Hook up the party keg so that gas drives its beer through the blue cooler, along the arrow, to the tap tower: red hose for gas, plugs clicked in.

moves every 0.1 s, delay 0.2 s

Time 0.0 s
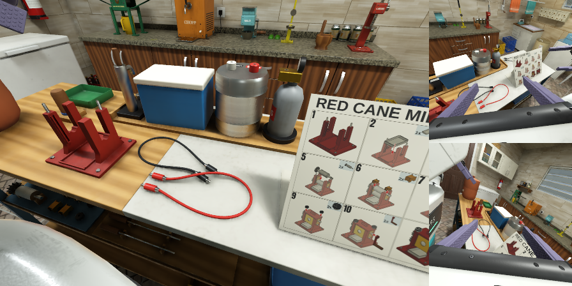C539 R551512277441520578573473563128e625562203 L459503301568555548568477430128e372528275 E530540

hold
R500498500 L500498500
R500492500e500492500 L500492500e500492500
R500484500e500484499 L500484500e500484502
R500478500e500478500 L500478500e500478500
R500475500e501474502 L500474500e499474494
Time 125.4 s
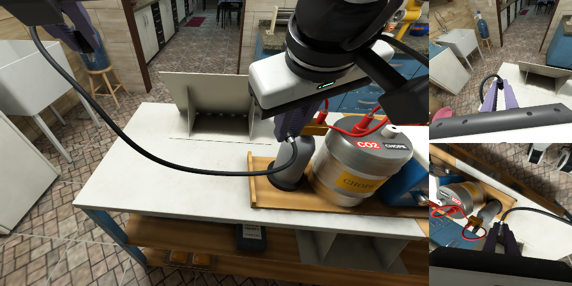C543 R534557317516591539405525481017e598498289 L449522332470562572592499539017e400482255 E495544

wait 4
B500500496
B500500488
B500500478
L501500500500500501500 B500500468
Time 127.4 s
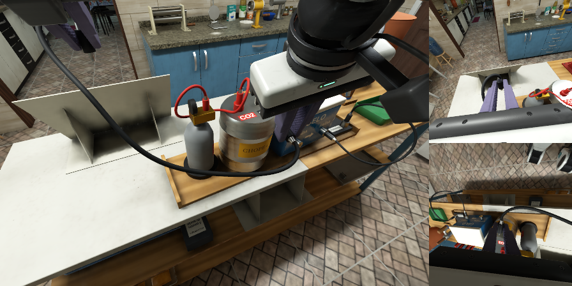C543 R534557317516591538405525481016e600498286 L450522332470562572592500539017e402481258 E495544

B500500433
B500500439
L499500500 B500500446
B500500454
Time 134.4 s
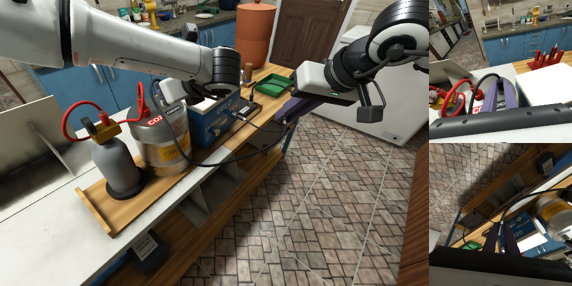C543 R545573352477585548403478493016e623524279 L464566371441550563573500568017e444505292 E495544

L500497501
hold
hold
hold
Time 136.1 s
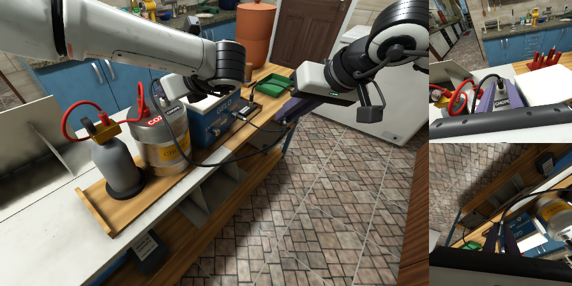C543 R545573352478585548403478493016e623524279 L468562368442550564574499568030e445503290 E495544

R500502502501499499500 L520476477498502499500
R500506504501498497500 L520471476497504498500
R500512508502495494500 L519465474494507495500
R499518514504493490500 L517461472490510493500
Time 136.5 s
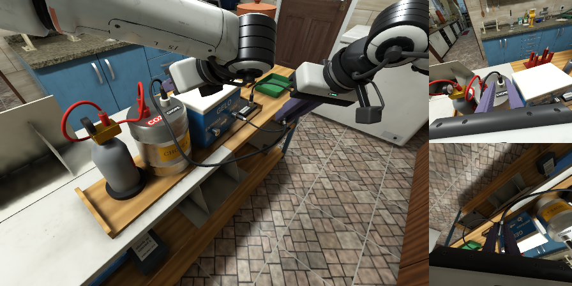C543 R545575353478585548402480492016e622524280 L477551358445553565576499565030e447496286 E495544

R495524520506490487500 L515459471488513492500
R491529524506487484500 L513460469487515491500
R486531525506485483500 L510464468487517489500
R480530523506484483500 L505469467486518488500
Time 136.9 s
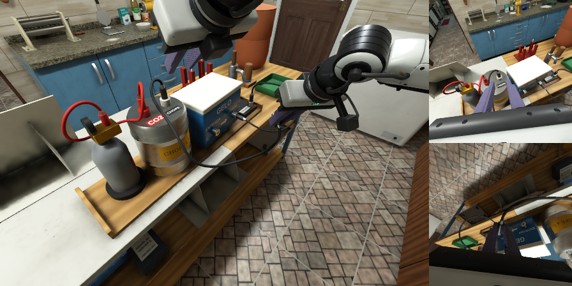C543 R543585361487585551403500476016e616526287 L484533345465569563587499550033e436486279 E495544

R474528520505484483500 L498477467486519487500
R471527518505484483500 L491486467487519487500
R468526516505483484500e459502524 L483497470488518487500
R466526514504483484500e459505521 L477506473489518488500
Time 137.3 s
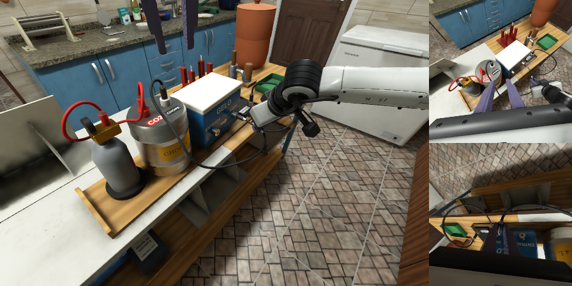C543 R532598370496583556415527454016e601528299 L484523330496584554596489524033e416486274 E495544

R466525511503483484500e459507518 L470516476491518488500
R469525508503484485500 L464523478493517488500
R475520506503487488500 L460527481495516490500
R482514503502490491500 L460527485497514492500
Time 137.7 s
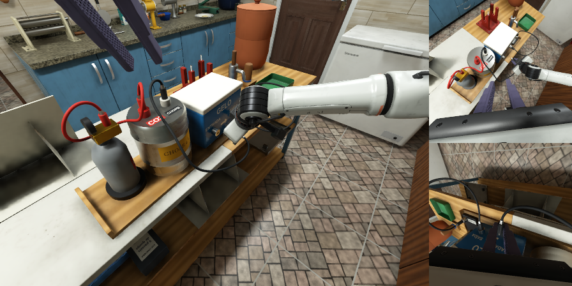C543 R518610375501580560438547437016e583531307 L471528318525588541596472500033e391502267 E495544

R490508501501494494500 L467524489498510494500
R495504501501497497500 L474519493499507497500
L484511496499504499500
L492506498499502499500
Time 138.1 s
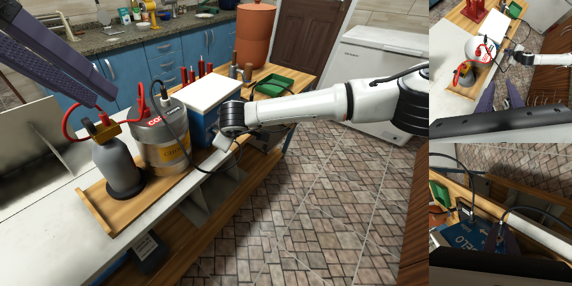C543 R513614376503579562450555433016e576533309 L457539313540585533592463485033e375518255 E495544

hold
hold
hold
hold
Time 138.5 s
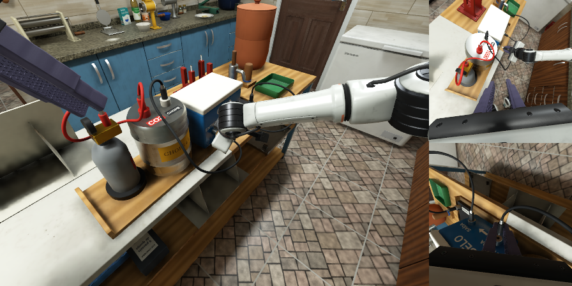C543 R513614376503579562450555433016e575533309 L454540313541585532591462483033e373520253 E495544

hold
R499500501
R498500503
R496500503
R495500503
R495500504
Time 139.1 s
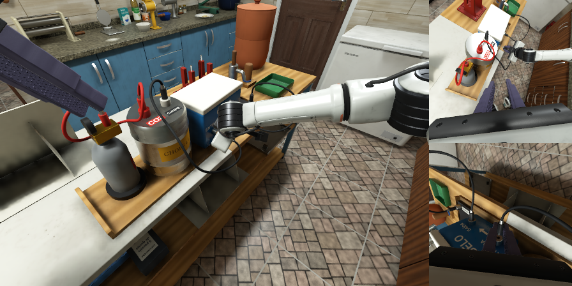C543 R512614377503579562450555433016e574533309 L454540313541585532591462483033e374519253 E495544

R496500504
R496500503
R496500503
R495500503
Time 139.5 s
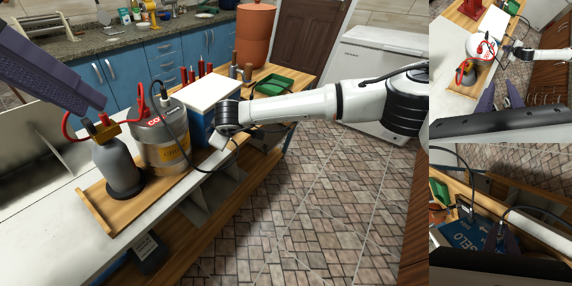C543 R510614379503579562450555433016e572534309 L454540313541585532591462483033e374519253 E495544

R495500504
R495500505
R494500505
R495500505
